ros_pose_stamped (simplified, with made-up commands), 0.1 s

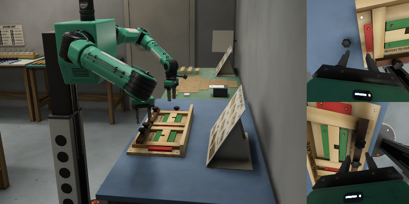R 331 -75 115, 1 0 -100, -94 -35 -1, 47. L 414 397 98, 0 -1 -100, -35 -94 1, 52. Base. Camera 679 -1617 681, -18 94 -29, 98 18 -3
right_pose: {position: {x: 0.3311, y: -0.0746, z: 0.1151}, orientation: {x: -0.820, y: 0.572, z: -0.003, w: 0.002}}
right_gripper: {position: 0.0474}
left_pose: {position: {x: 0.4137, y: 0.3969, z: 0.0985}, orientation: {x: 0.984, y: -0.177, z: 0.000, w: 0.005}}
left_gripper: {position: 0.0523}
base: {forward: 0.0000, left: 0.0000, turn_left: 0.000}

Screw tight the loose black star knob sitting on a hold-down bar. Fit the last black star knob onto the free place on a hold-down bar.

right_pose: {position: {x: 0.3315, y: -0.0837, z: 0.1155}, orientation: {x: -0.914, y: 0.405, z: -0.002, w: 0.002}}
left_pose: {position: {x: 0.4271, y: 0.4201, z: 0.0762}, orientation: {x: 1.000, y: 0.014, z: 0.000, w: 0.001}}
